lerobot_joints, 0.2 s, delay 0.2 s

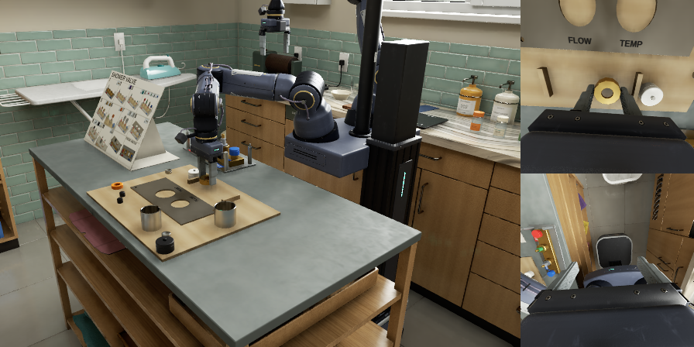R joints -50 31 0 75 -13 90 51, 371 71 346, 0 0 -100, 0 -100 0, 110. L joints 34 74 -105 106 87 87 -55, 84 594 40, 0 0 -100, 100 -4 0, 48. Torso joints 564. Base. Camera -947 1272 563, 70 -60 -38, -65 -76 1
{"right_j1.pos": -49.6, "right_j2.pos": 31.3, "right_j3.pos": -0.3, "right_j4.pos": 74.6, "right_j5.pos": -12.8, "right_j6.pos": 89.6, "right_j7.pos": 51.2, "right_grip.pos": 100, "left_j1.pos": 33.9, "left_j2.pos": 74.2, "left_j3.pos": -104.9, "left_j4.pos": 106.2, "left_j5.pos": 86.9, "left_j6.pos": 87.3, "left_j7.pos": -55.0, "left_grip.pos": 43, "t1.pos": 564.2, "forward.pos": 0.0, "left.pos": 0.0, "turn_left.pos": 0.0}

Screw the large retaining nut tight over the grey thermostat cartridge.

{"right_j1.pos": -49.7, "right_j2.pos": 31.3, "right_j3.pos": -0.2, "right_j4.pos": 74.0, "right_j5.pos": -12.7, "right_j6.pos": 90.3, "right_j7.pos": 51.2, "right_grip.pos": 100, "left_j1.pos": 19.5, "left_j2.pos": 74.4, "left_j3.pos": -117.4, "left_j4.pos": 114.2, "left_j5.pos": 79.4, "left_j6.pos": 94.4, "left_j7.pos": -14.3, "left_grip.pos": 33, "t1.pos": 560.7, "forward.pos": 0.1, "left.pos": 0.0, "turn_left.pos": 0.0}
